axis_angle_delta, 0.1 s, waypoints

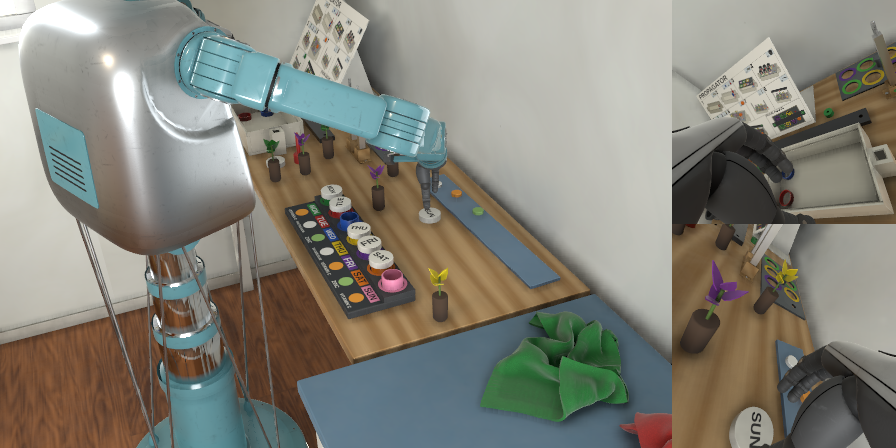R 531 -243 59, 0 0 -100, 82 57 0, 60, tips 15 10 124, 21 84 125, 4 84 126. L 472 399 243, 0 0 -100, -100 -8 0, 47, tips 15 -16 125, 21 -78 126, 4 -78 126. Base. Camera -688 -1311 983, 56 64 -52, 72 -69 -8

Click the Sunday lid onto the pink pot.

right position: 0.0 0.0 0.0; rotation: -0.75 -0.50 -0.44 0.1; gripper: 6.0; thumb: 0.0 0.0 0.0; index: 0.0 0.0 0.0; middle: 0.0 0.0 0.0
left position: 0.0 0.0 0.0; gripper: 4.7; thumb: 0.0 0.1 0.0; index: 0.0 0.0 0.0; middle: 0.0 0.0 0.0
base: 0.0 0.0 0.1
